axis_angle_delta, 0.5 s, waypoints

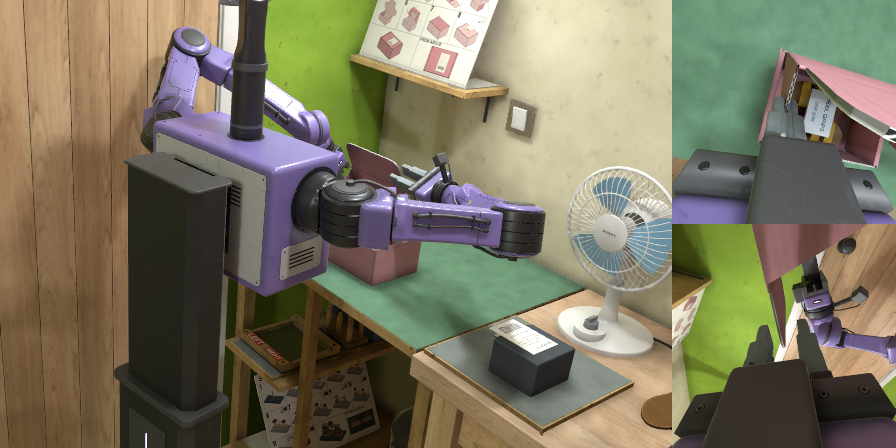R 514 -40 271, 15 99 0, -88 13 -45, 30. L 532 152 175, 57 -7 -82, -5 -100 5, 2. Base. Camera -941 -1041 864, 72 58 -38, 66 -75 10

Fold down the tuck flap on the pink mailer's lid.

right position: 0.2 1.3 -0.1; rotation: 0.74 -0.17 -0.65 0.4; gripper: 0.0
left position: 0.1 0.0 -0.1; rotation: -0.89 0.45 -0.07 0.3; gripper: 0.0
base: 0.0 0.0 0.0
